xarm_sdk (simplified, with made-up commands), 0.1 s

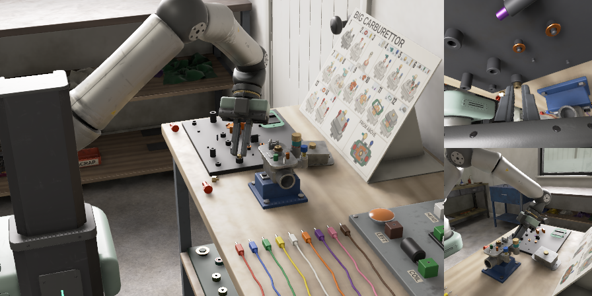R 187 -434 891, -56 32 -77, -49 -87 0, 10. Camera -1285 -23 1649, 87 -22 -44, -26 -96 -3
arm.set_servo_cartesian([186.9, -433.8, 891.2, -179.9, 39.9, -29.6])
arm.set_gripper_position(80)

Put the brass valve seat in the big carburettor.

arm.set_servo_cartesian([186.6, -434.1, 903.7, -179.9, 39.9, -29.4])
arm.set_gripper_position(61)
